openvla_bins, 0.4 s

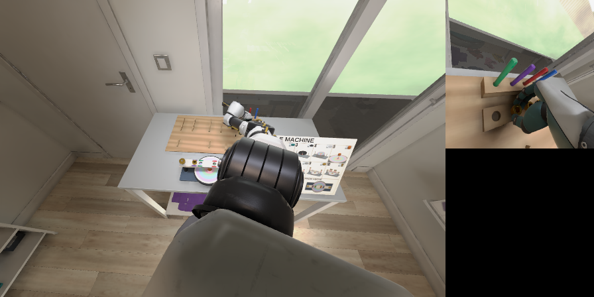R 132 -162 1002, 0 59 81, 69 -58 43, 16, tips 15 31 124, 24 62 125, 7 61 125, -10 40 60, -21 40 54. Base. Head -67 53. Camera 1549, 0 -60 -80

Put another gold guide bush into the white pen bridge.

109 124 100 128 135 138 3 128 128 128 128 128 128 128 128 128 128 129 126 128 129 127 128 128 128 128 128
